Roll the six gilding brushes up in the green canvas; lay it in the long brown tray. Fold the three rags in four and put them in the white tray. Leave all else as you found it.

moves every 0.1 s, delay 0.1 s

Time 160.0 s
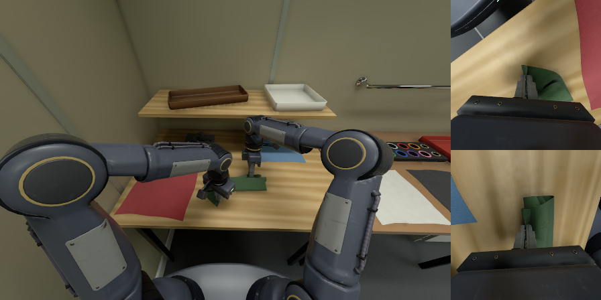C543 R528630357500597476498476403001e564549306 L494633330500600500419500559002e444535284 E500542

hold
hold
hold
hold
L499499499500501500504
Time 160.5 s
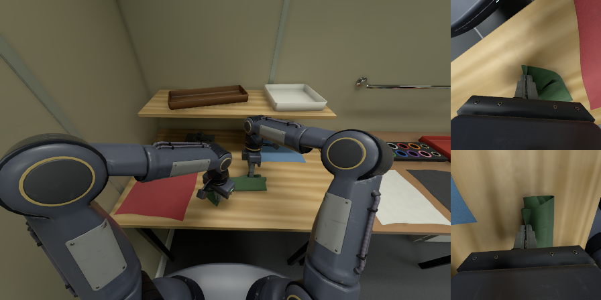C543 R528630357500597476498476403001e564549305 L494633330500600500419500559002e444535284 E500542

L499498499
L499495500500502500500
L499491500500504500500
L497488500500509500500
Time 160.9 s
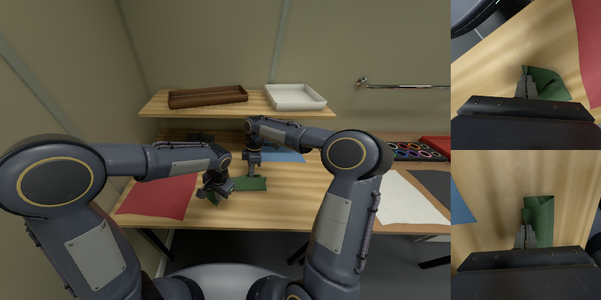C543 R528630357500597476498476403001e564549305 L494632330500600500421500561002e443535283 E500542

L496486501501513500500
L496484502501515500500
L495485502500515500500
L494486504500515500500
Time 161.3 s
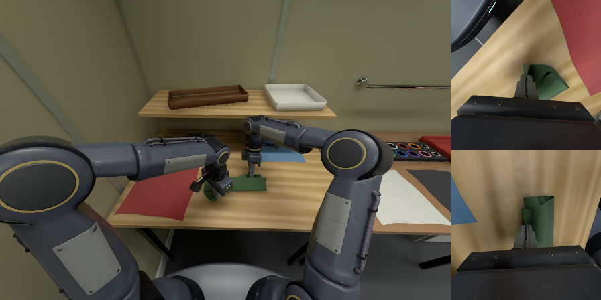C543 R528630357500597476498476403001e564549305 L492626331500600500434500575002e440535281 E500542

L495486507500515500500
L494487509499515500500
L494490510499515500500
L495491511498515500500
